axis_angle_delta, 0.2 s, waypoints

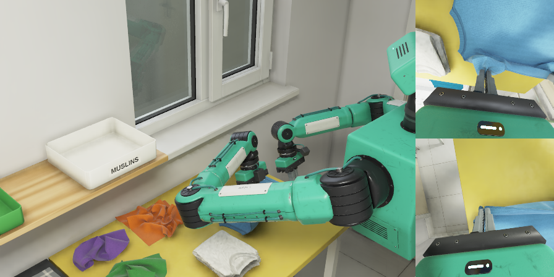R 507 -140 838, -35 -3 -94, -9 100 0, 4. L 499 70 879, -35 -2 -94, 8 -100 -1, 4. Base. Camera -435 1129 1907, 65 -58 -49, -67 -75 0

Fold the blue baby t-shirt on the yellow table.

right position: 0.9 0.1 -0.1; rotation: -0.22 0.98 0.00 2.6
left position: 2.0 0.2 -0.5; rotation: -0.03 0.98 0.19 2.7; gripper: 0.4
